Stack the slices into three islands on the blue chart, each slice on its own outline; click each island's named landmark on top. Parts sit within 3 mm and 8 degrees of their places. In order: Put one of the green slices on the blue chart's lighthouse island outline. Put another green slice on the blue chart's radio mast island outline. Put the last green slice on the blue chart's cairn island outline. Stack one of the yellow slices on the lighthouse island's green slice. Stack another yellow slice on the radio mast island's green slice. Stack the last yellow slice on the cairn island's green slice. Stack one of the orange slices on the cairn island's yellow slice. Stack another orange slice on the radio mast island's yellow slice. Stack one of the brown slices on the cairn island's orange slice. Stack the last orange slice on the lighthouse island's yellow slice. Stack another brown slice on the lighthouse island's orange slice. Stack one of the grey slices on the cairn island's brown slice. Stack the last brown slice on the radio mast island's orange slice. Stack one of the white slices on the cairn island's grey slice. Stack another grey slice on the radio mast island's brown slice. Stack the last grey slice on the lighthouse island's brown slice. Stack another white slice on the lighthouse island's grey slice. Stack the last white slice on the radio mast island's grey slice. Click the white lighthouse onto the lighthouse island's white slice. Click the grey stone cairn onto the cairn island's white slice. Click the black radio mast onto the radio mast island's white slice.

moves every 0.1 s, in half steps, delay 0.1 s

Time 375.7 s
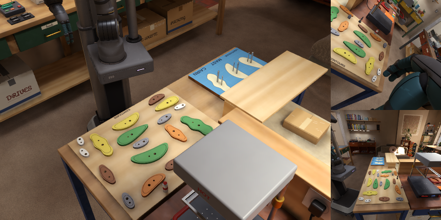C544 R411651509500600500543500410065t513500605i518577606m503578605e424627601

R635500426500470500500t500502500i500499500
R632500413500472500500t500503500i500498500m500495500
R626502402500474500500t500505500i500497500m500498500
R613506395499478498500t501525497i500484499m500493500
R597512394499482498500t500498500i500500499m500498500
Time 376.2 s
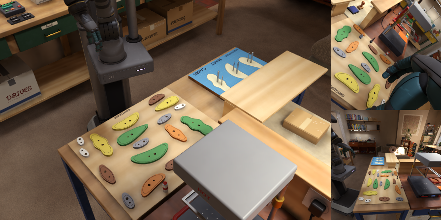C544 R441651489499600500562501422045t513514605i518569606m503574605e430628582

R578520402499486498500
R558526412499490498500t500486500i500509500m500502500
R542532424499494498500
R531534435499494498500
R526536445
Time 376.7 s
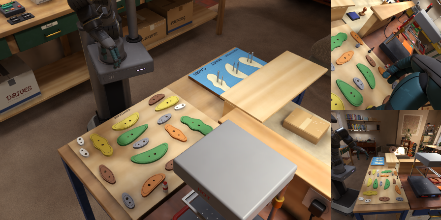C544 R454657471500600500568500427056t513505605i518574605m503574605e435636561

R522538450
R519546452500498500500
R517552454
R514564453500498500500
R513572452
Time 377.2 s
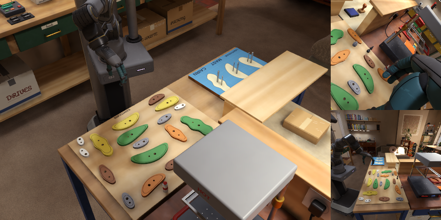C544 R458666461500600501570501428057t513505604i518574605m503574605e436642553

R512592453499498498500
R512612453
R509630460500498500500
R509640465
R505638474
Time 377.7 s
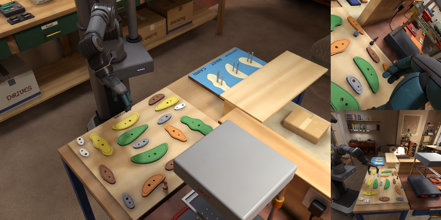C544 R461688451500600501571500429057t513505604i518574605m503574605e437649546

R504628482
R501610489
R501592494
R500568497
R499550498
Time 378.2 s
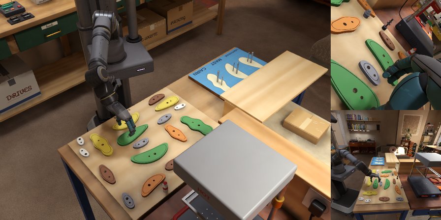C544 R462714448500600501571500429057t513505604i518574605m503574605e438655542

R499528498
R500514500
R500504500
hold
hold
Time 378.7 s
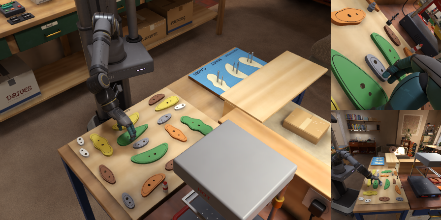C544 R462719448500600501571500429057t513505604i518574605m503574605e437656541

R506502508
R512506516
R513506520
R511504517
R506502511
hold
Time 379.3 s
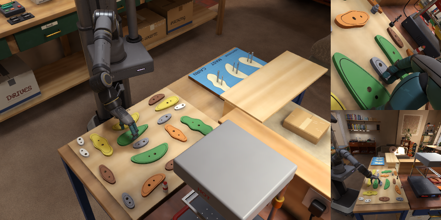C544 R464720451500600500571500429057t513505604i518574605m503574605e438653543

R501500502
R500500500498498501500
Re508500501
hold
R500500500500500500500
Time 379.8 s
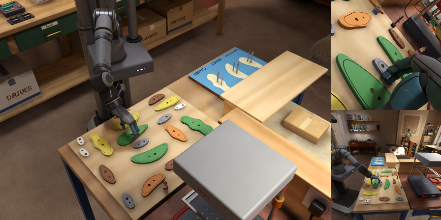C544 R464720451500600500571500430057t513505604i518574605m503574605e439653543

hold
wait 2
R499502498502502499500
R499508498
R500512500
R498514501
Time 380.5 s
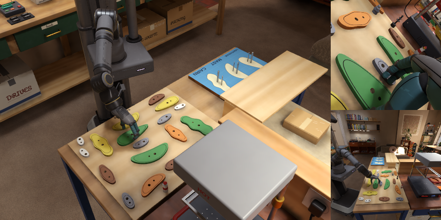C544 R464721451500600500571500429057t513505604i518574605m503574605e439654543

R498514501
R499514498
R500514500
R500514500
R500514500
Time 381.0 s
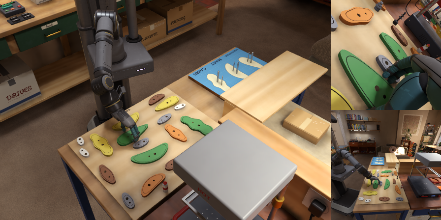C544 R464724451500600501571500429057t513505604i518574605m503574605e439655542

R500514500
R500498500
hold
hold
Rm500501500
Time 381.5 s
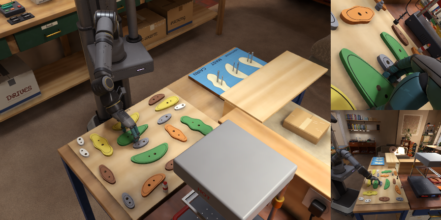C544 R464725451500600500571500429057t513505604i518574605m503574605e439655542

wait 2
R498498501498500501500
Rt500503500i500497500m500497500
Rt500506500i500495500m500495500
R499502498i500495500m500495500
Rt500505500i500495500m500495500
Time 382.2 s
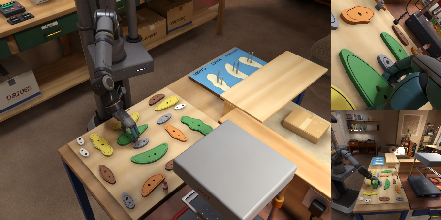C544 R464725451500600500571500429050t513508604i518570605m503571605e439654542

Rt500505500i500497500m500499500
Rt500513499i500493500m500497500
R498500501t501521497i500488499m500494499
hold
Rt501521496i499486498m500491498
R500496500
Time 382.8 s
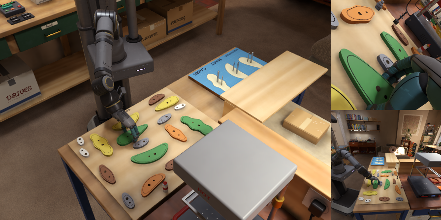C544 R464725451500600500571500429046t513511604i518569606m503570605e439654542

R500476500
R501448502
R509404505498506501500
R523372510500512500500
R547366522500526500500t501519497i500488498m500492499
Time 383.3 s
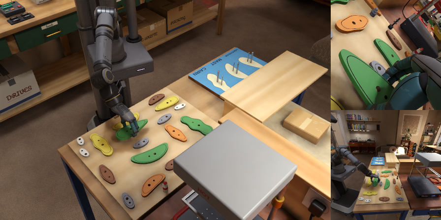C544 R465714452499600499569500428046t513511604i517569605m503570605e440652544

R566382533500538500500t501517497m500493499
R578414538500544500500t501517498i500489499
R578446538499544498500t500516498i500490499
R574472534499542498500t500515498i500491499m501494499
R571486533500542500500t501516498
